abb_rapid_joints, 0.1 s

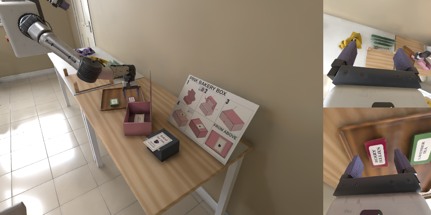R joints 36 58 -59 91 55 -84 -36, 452 -444 835, -9 -21 -97, -92 38 0, 80. L joints 59 103 -25 144 88 -61 -124, 358 359 1333, 80 -15 -58, -6 -98 18, 94. Torso joints 501. Base. Camera -70 -1465 1449, 52 67 -53, 79 -61 0
T_ROB_R: MoveAbsJ [36.1,57.6,-59.2,91.0,55.0,-84.4,-36.4], vmax, fine, tool0;
T_ROB_R: g_MoveTo 79.6;
T_ROB_L: MoveAbsJ [58.9,102.9,-25.0,143.8,87.5,-61.0,-124.0], vmax, fine, tool0;
T_ROB_L: g_MoveTo 94.0;
Set_torso [500.5];
Set_base [0.0,0.0,0.0];

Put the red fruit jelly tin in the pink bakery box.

T_ROB_R: MoveAbsJ [34.9,56.0,-59.7,87.9,53.6,-81.9,-37.0], vmax, fine, tool0;
